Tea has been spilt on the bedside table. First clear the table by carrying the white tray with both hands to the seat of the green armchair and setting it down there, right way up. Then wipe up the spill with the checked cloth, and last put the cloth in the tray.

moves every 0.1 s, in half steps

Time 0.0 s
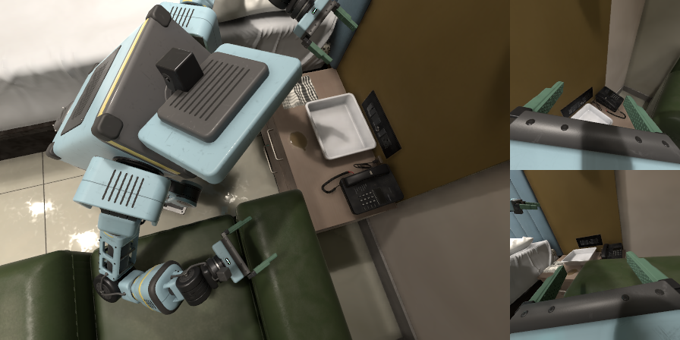C570 R519692269582508557557503418110e410730239 L571644393580529447441524423110e481631485

hold
R500494500e498490497 L498494501e491480494
R498478501e492470491 L498476501e476440485
R497460499e489450488 L496456501499500498500e465402473
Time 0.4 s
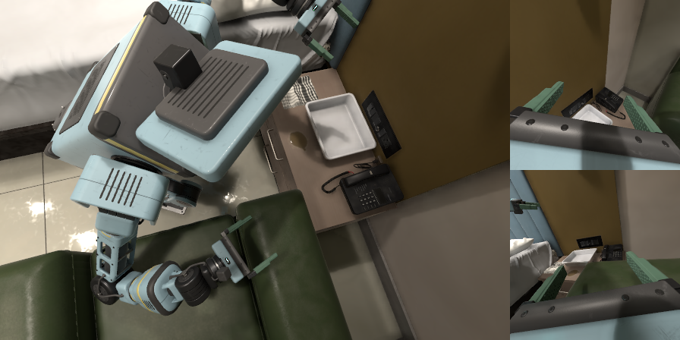C570 R519688269582508557557503418110e409727238 L571640393580529447441524423110e479625483

R497450499499500498500e491440487 L496448501e459382465
R500446500e494438484 L498446501e462382458
R500452500e494442487 L501452502e477402465
R500460500e492444491 L503460501e487418473
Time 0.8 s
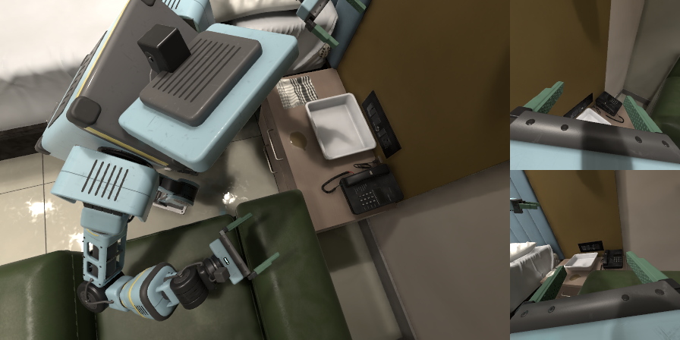C570 R519677269582507557557502418110e408714235 L570629393580529447441524423110e471601475

R503470501501500502500e489448495 L504470499e498434482
Re490460499 L504486499e507452488
L504500499e504476492
Le501494494
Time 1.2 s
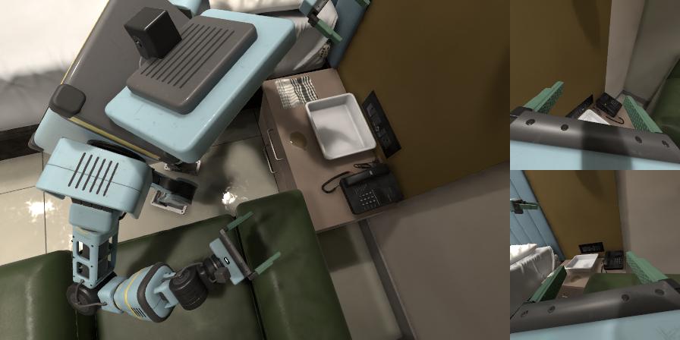C570 R519675269582508557557503418110e406705235 L571627393580529447441523423110e472590472

hold
hold
R501498502 L498498501
R506498506502498506500 L498506508497498499500
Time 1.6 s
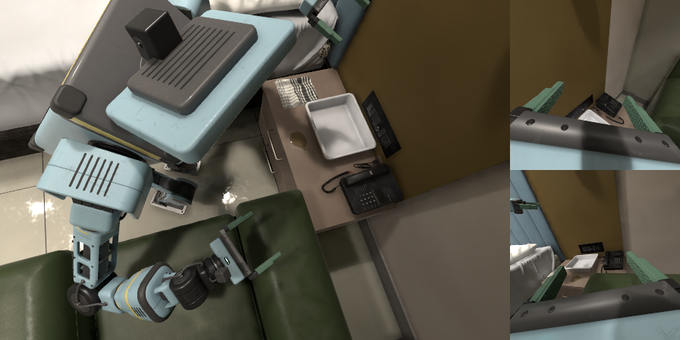C570 R520675269582508557557503418110e406706234 L571627393580529447441523423110e471590472

R511496512502496513493 L501514519496496501495
R521494524501492523500 L502524535490494499500
R531492535502488532490 L502534547486492500491
R533492538503488537500e570416429 L502542549482492502500
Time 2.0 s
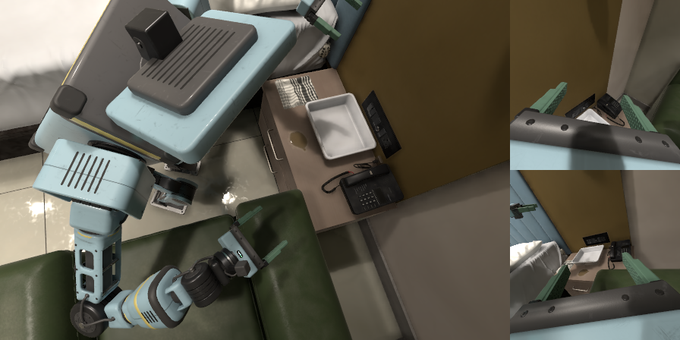C570 R525673275574522563561516422096e415697224 L571633402583524449445516418098e471600480

R530496538501490538500e573424444 L502542547482492502500
R530498538500492536493e589462474 L502542547484492501494
R535500541499494537500e609504504 L505546547482494502500
R537502548497494538500e626524529 L509550545479496505500
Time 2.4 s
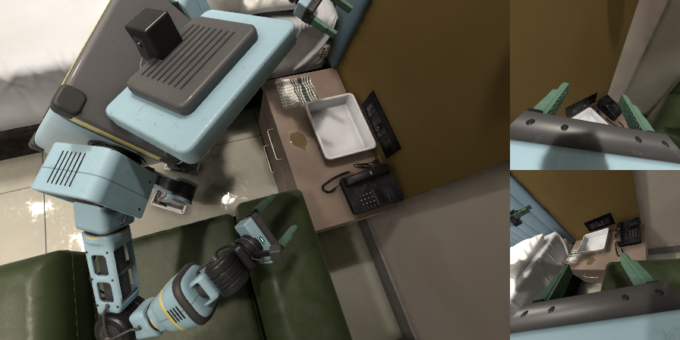C570 R532673284562542567558534426089e435688218 L572642412585519450449504414092e470618490

R540506555495498539493e629516538 L511556541477498506493e490570524
R543514560494502541500e625496539 L511562538478500507500e492560517
R546520561491504540493 L512568533478502510492e497560514
R543524560490506536500 L516570523479504512500e507556510
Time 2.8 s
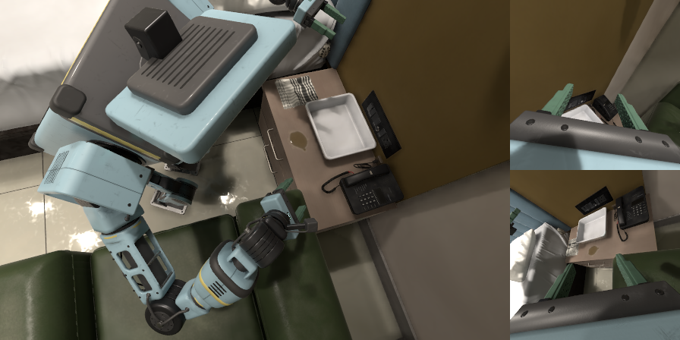C570 R542677297547562563544545423075e461689226 L575656420583515447449486415077e468633494

R540528560490510531494 L517570515483506514492
R536530553489510527500 L516568506486506514500
R533528545489510519500 L514562500488504515500
R529528543491510516500 L513558498491504516500
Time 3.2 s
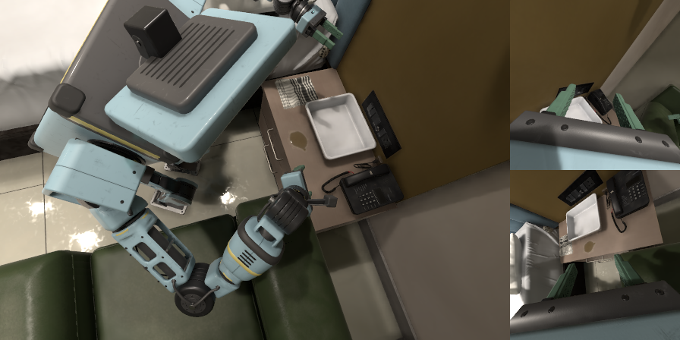C570 R550683308539574555530546416069e478685236 L578670420579518442448472420069e472643495

R531534546491512516494 L514564495492504517493
R538544556489514519500 L515578487493502522500
R537546555490514517494 L514578486495500521493
R525532536491510508500 L509556492498498516500
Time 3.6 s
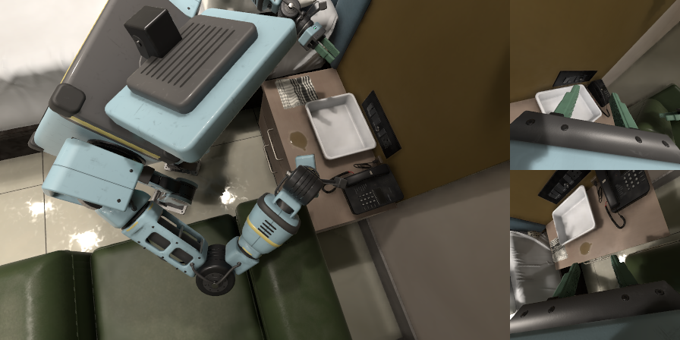C570 R557693319533583545516543411057e488684248 L582685418575526440451461422055e479648493

R515518522495506503500 L502534496499496510500
R511516517497504502500 L499526496501496509500
R511518517497504502500 L502526496501496509500
R512516514497504502500 L502526496502496511500
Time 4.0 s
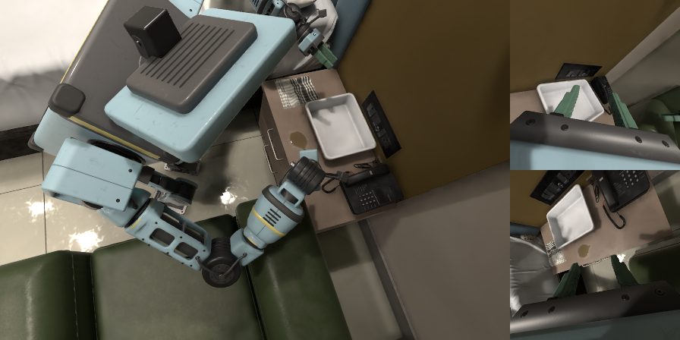C570 R560696323533585541512540409057e491684252 L582691417575531442456457421055e482649492

R510514515499504503500 L501524494502496511500e509512496
R511516517498504504495 L501524494501496509496e509512496
R522532529495506503500 L500548493503490515500e516516492
R534550547491510501497 L499574491506480523496e525524488
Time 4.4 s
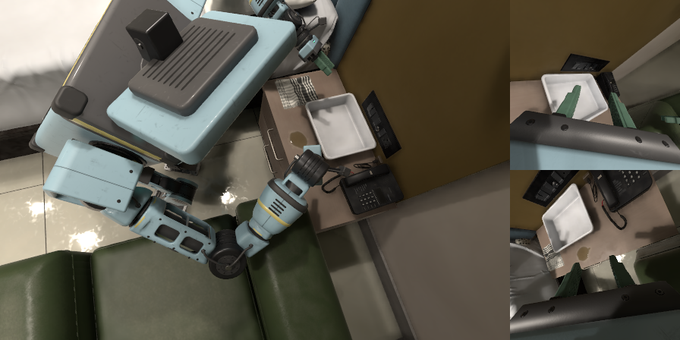C570 R564702328533587538507538408050e495685257 L582699416575539447466455417050e484652492

R541570557491510501500 L493592490507472529500e525554483
R542572556493510497500 L491592494510468529500e524560482
R540574552494508492500 L484606501512458533500e528568477
R542578551493506490500 L479602502513456530500
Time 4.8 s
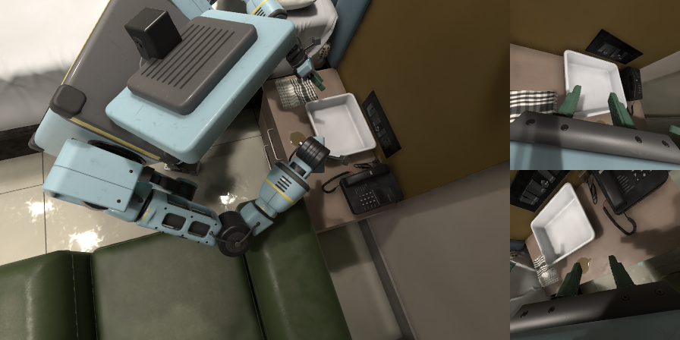C570 R573718340537588530502532405050e498688271 L580719415576558470497457410050e490663488

R540570548495504489500 L485572503510462522500
R534562540497502488500 L483560504510466518500
R525548529498502489500 L486546505508474512500
R516532520 L491530501506484508500
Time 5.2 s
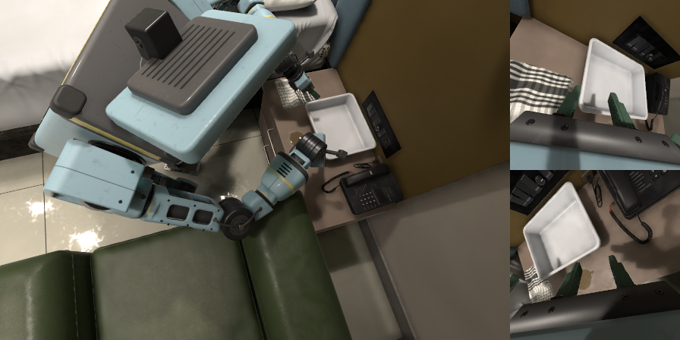C570 R579730348544586527502529404050e498690281 L577731415573568491522464409050e495673482

R509516510499500496500 L494516502503492505500
L498504501501496502500
R500502500500500500500
R500500500
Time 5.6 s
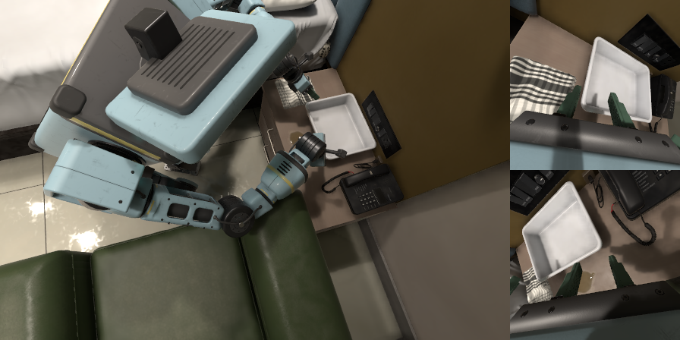C570 R580732349545585527502529404050e498691283 L577732416572569493525465410050e496675481

hold
Le506490501
Le513478501
Le514474500
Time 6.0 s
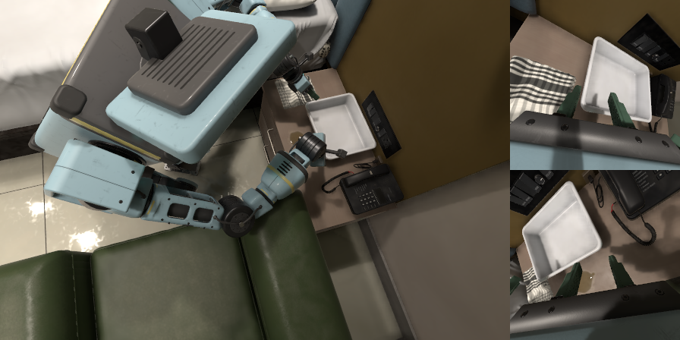C570 R580732349545585527502529404050e498691283 L577732415572569493525465410050e497672481

Le514474500
Le513478498
Le513476498
Le513474498
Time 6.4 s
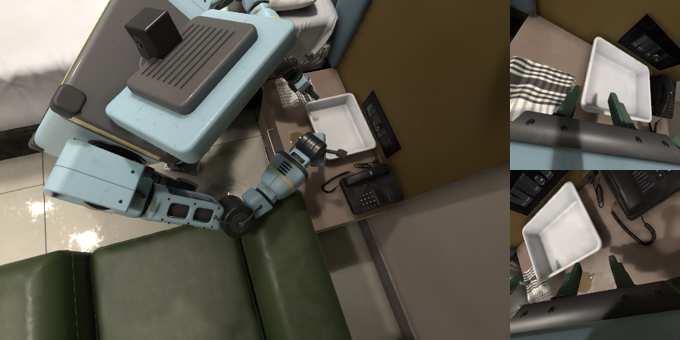C570 R580732349545585527502529404050e498691283 L577732415572569493525465410050e500667481

Le513476498
Le513476498
Le514478495
Le514476495
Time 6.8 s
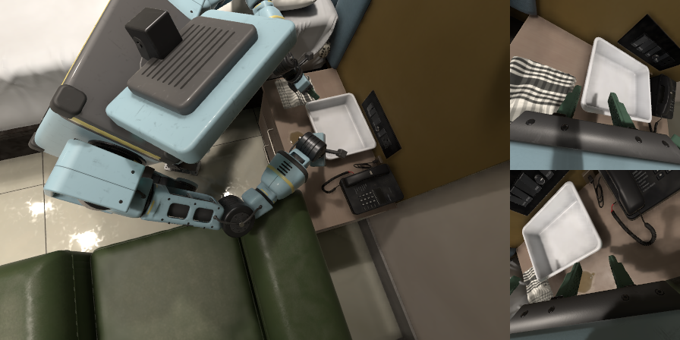C570 R580732349545585527503529404050e498691283 L577732416572569493525465410050e503662480

L500500500e514476495
L503500501e514478493
Le514476493
Le514474493
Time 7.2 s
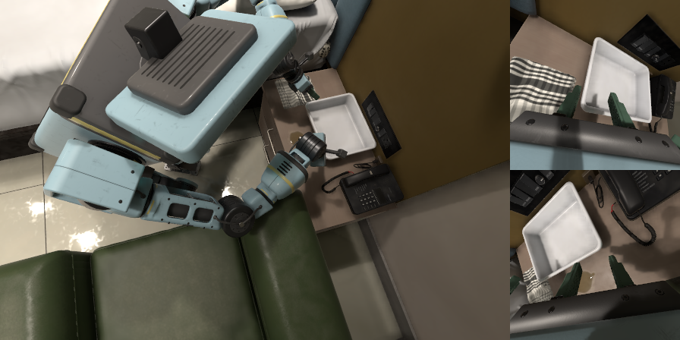C570 R580732349545585527502529404050e498691283 L577732415572569493525465410050e506657479

Le514474493
Le514472493
L500498500e517470489
Le517474486
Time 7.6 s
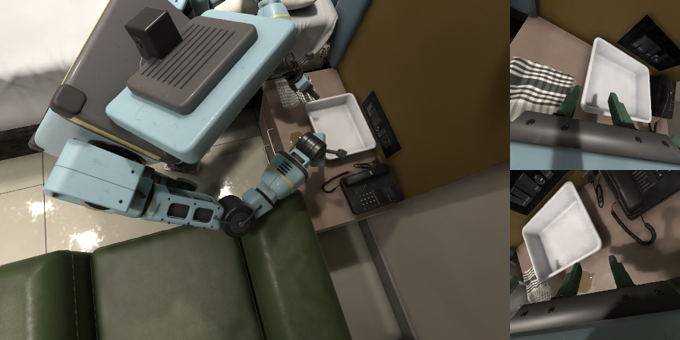C570 R580732349545585527502529404050e498691283 L577732415572569493525465410050e510651477

hold
hold
hold
hold
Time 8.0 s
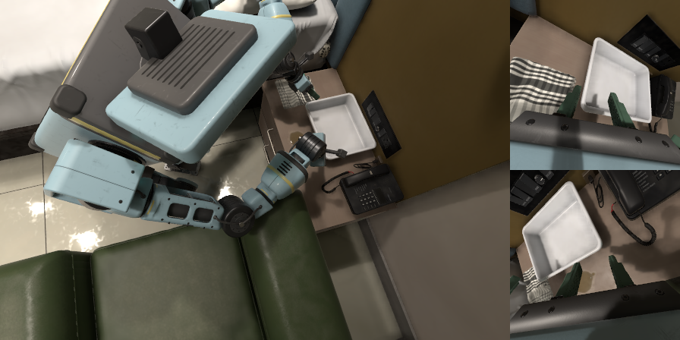C570 R580732349545585527503529404050e498691283 L577732415572569493525465410050e511649476

Re506490494
Re515472483
Re519460478
R500502500e520454479
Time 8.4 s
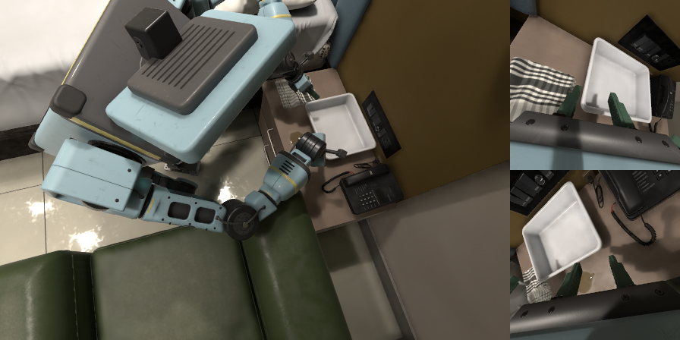C570 R580732349545585527502529404050e501686280 L577732415572570493525465410050e511649476

R498502501e519452482
Re519452485
Re519450489
Re517448493
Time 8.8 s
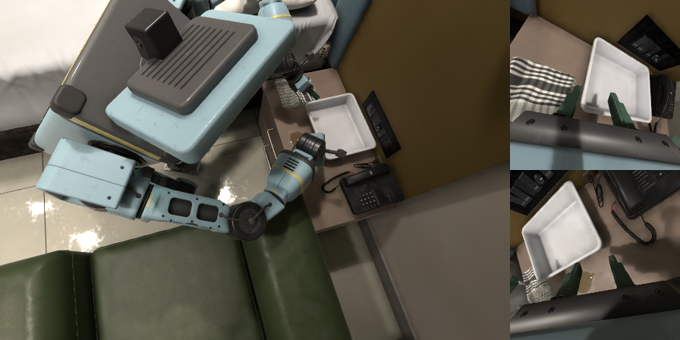C570 R580732349545585527502529404050e505675277 L577732415572570493525465410050e511649476

R499500498e515448497
Re516446502
R497502499e514448507
Re512450511
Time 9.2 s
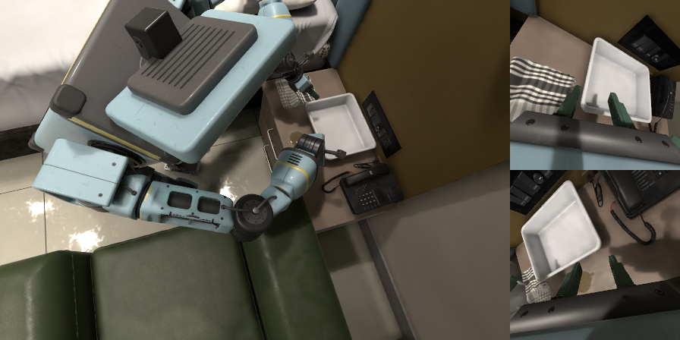C570 R580732349545585527503529404050e508664277 L577732415572570493525465410050e511649476

R500500500e512450514
Re510450518
Re507450522
R500498500498500501500e503460519
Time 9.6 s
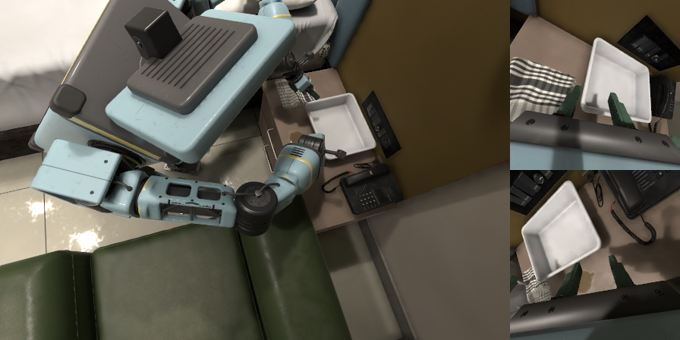C570 R580732349545585528503530405050e510653281 L577732415572569493525465410050e511649476

Re502484511
hold
hold
R500500500 L501502502
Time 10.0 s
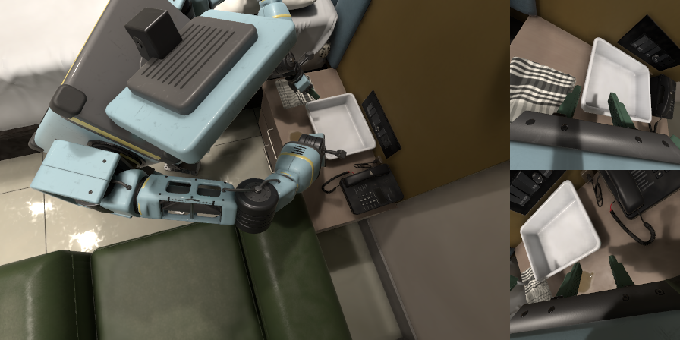C570 R580732349545585527503529404050e510651282 L577732415572570493525465410050e511649476

L504510502
L508522502500500500495
L514540500e511530488
L522554500500500500497e512544485
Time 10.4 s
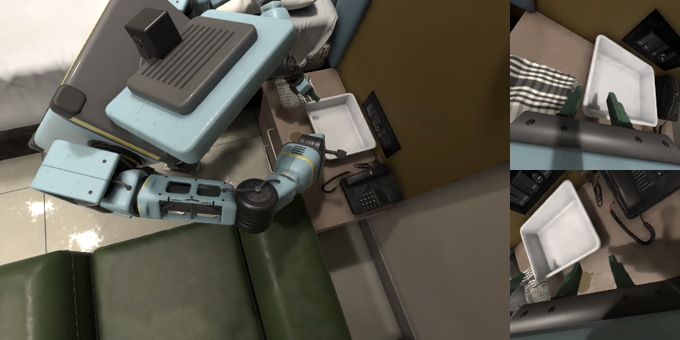C570 R580732349545585527503529404050e510651282 L579739416571570493525465410043e512652475

L524558500e515542480
L526554499
L528550498
L525546498500500500492
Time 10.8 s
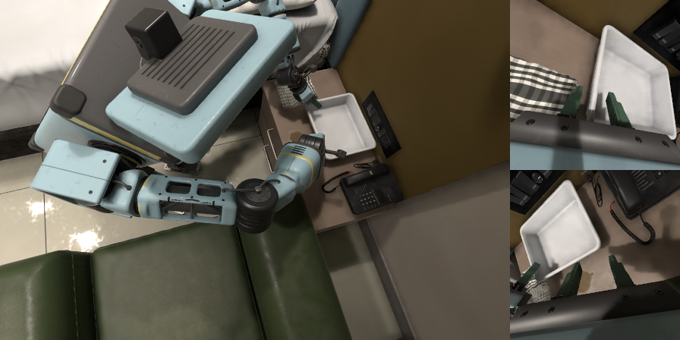C570 R580732349545585527503529404050e510651282 L585749416572570493525465410043e516660469

L518536498
L512522499502500499493
L507510500
hold
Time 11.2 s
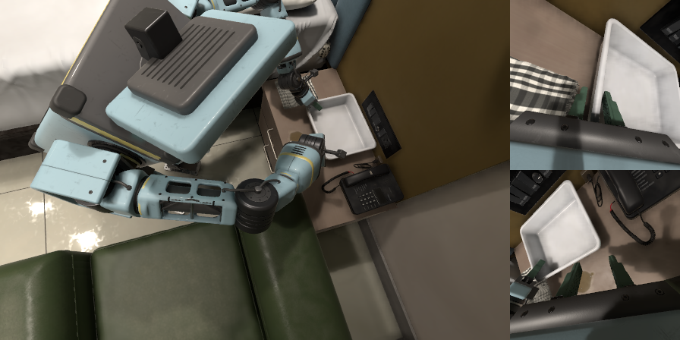C570 R580732349545585527503529404050e510651282 L588755415572569494525465410028e518664466

hold
L500498500500500500492
hold
L500500500500500500492
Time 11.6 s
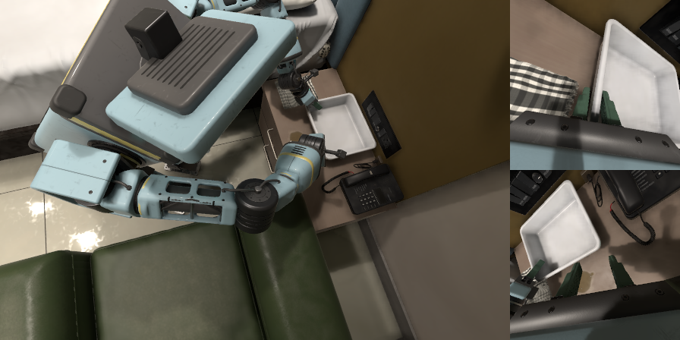C570 R580732349545585527503529404050e510651282 L588754415572569493525465410014e518663466

hold
L500502500500500500495
L500500500
hold
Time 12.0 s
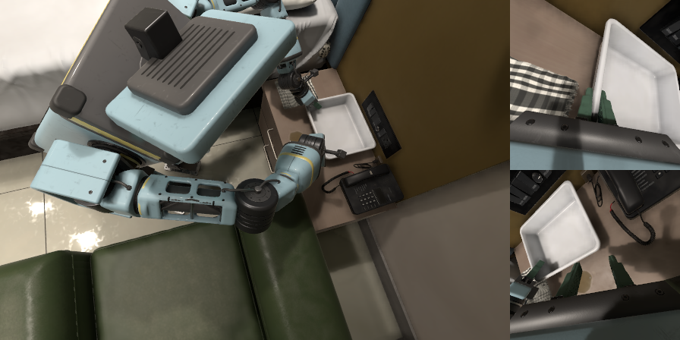C570 R580732349545585527503529404050e510651282 L588755415572569493525465410011e518664466

L500500500498504501500
L499500498498510501496
L501498497500516500500
L501498497500518500500
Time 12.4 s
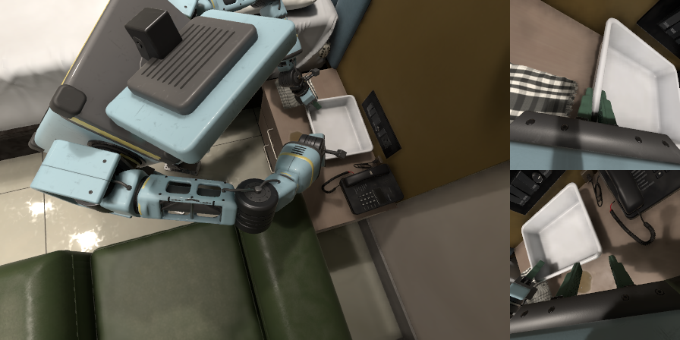C570 R580732349545585527503529404050e510651282 L588755415570570487518465408011e517663467

L501498497498520501500
L499496496498520501500
L499496496498516501500
L501496497500512500500
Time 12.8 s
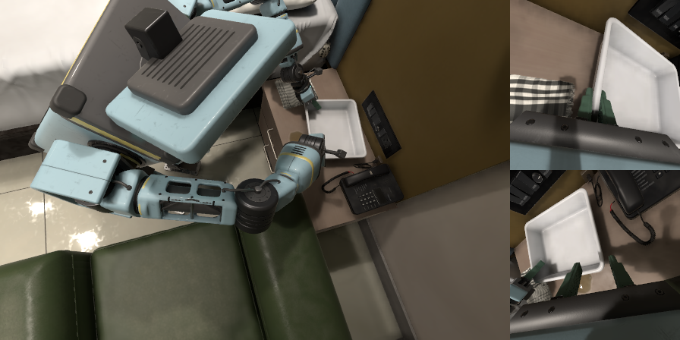C570 R580732349545585527503529404050e510651282 L588754414567571478505465406011e516661469

hold
hold
hold
R504510502
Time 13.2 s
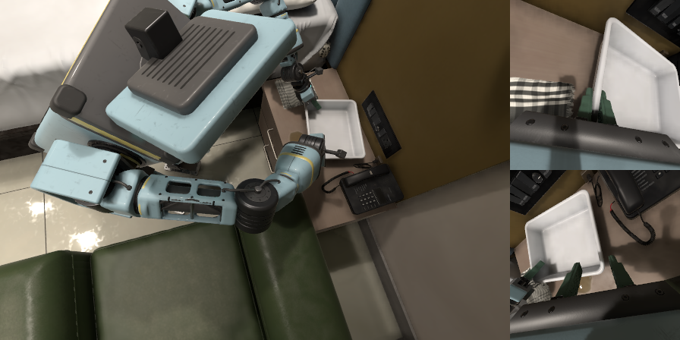C570 R580732349545585527503529404050e510651282 L588754414567571477504466406011e516661469

R509522503500500500497
R517536508 L500500500
R524548510503500501497
R524556510
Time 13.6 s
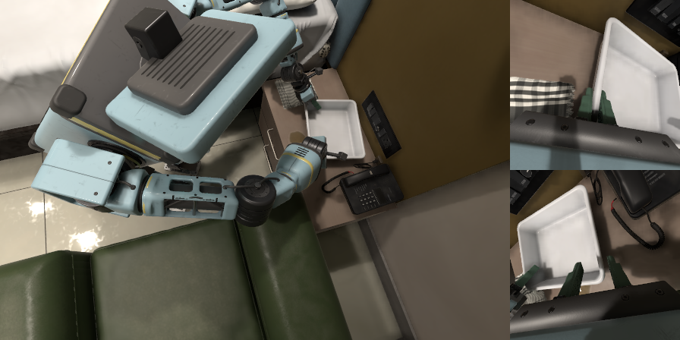C570 R584741350544585528502530405045e510659287 L588754414567571477504466406011e516661469

R521556510
R519552511
R517548510499500498492
R513536508
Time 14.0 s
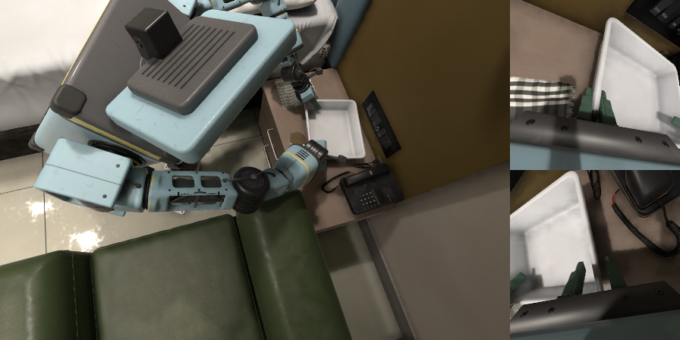C570 R588751352544585528503529404037e507671296 L588754414567571477504466406011e516661469

R509522506500500500493
R504510502
hold
R500500500
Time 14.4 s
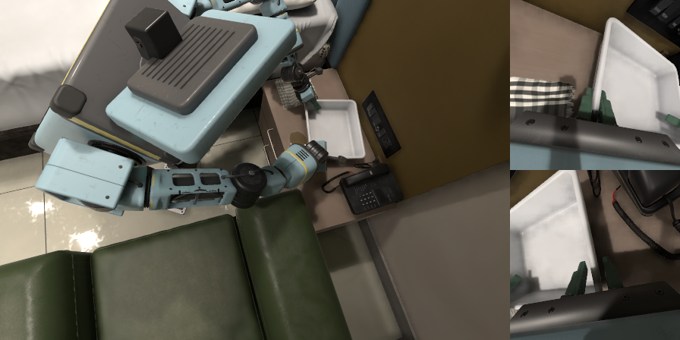C570 R589754353544586528503529404030e506675300 L588754414567571477504466406011e516661469

R500500500501500497492
hold
R500500500500500500492
R500500500
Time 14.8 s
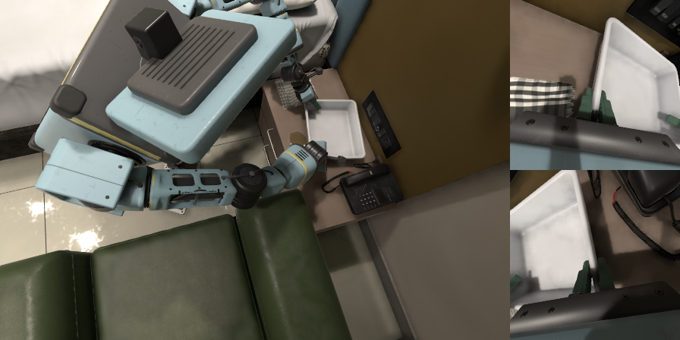C570 R589754353545585528503530405014e506674300 L588754414567571477504466406011e516661469

R500500500500500500494
R500500500500500500500
hold
hold
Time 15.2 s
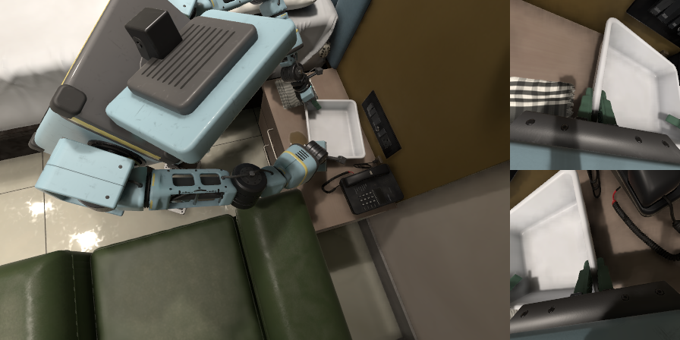C570 R589754353545585528503529404010e506674300 L588754414567571477504466406011e516661469

R498500501500500500496
hold
hold
R498492501 L499492498
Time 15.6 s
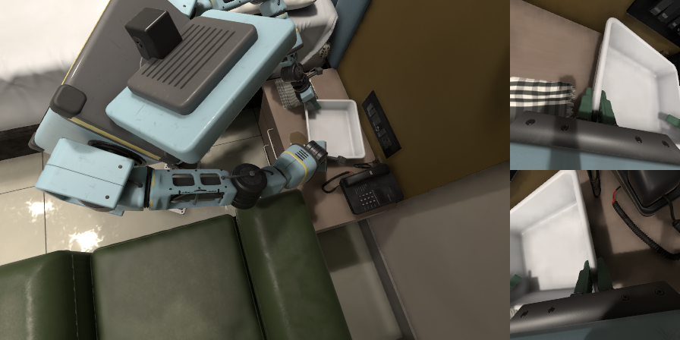C570 R589754353545585528503529404010e506674300 L588754414567571477504466406011e516661469

R497484499 L496484498
R489468495 L488468493
R482454491 L482454488e481482522
R472438483 L474438483e471484532
